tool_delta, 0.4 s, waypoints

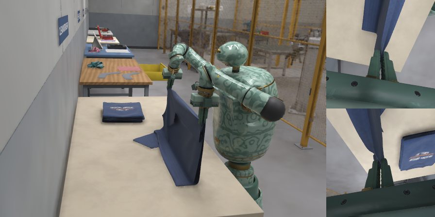R 61 444 1860, -11 91 41, -98 -2 -22, 5. L 189 449 1264, -2 100 0, 98 2 22, 5. Base. Camera 741, 2 30 95, 100 -5 0

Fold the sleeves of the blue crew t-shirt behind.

R502492506502500499498 L500508506497501500498 B500500500
